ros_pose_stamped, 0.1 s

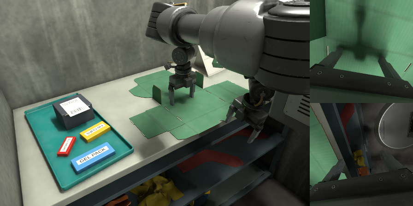R 315 -6 -5, 21 0 -98, -98 -3 -21, 100. L 585 57 15, 1 0 -100, 3 -100 0, 100. Base. Camera -78 560 523, 74 -41 -54, -50 -86 -4
right_pose: {position: {x: 0.3147, y: -0.0059, z: -0.0046}, orientation: {x: -0.714, y: 0.693, z: -0.074, w: 0.074}}
right_gripper: {position: 0.0996}
left_pose: {position: {x: 0.5852, y: 0.0566, z: 0.0148}, orientation: {x: -1.000, y: -0.015, z: -0.003, w: 0.000}}
left_gripper: {position: 0.1005}
base: {forward: 0.0000, left: 0.0000, turn_left: 0.000}

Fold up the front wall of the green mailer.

right_pose: {position: {x: 0.3206, y: -0.0058, z: 0.0056}, orientation: {x: -0.714, y: 0.693, z: -0.068, w: 0.070}}
right_gripper: {position: 0.1002}
left_pose: {position: {x: 0.5853, y: 0.0567, z: 0.0027}, orientation: {x: -1.000, y: -0.015, z: -0.001, w: 0.000}}
base: {forward: 0.0000, left: 0.0000, turn_left: -0.001}
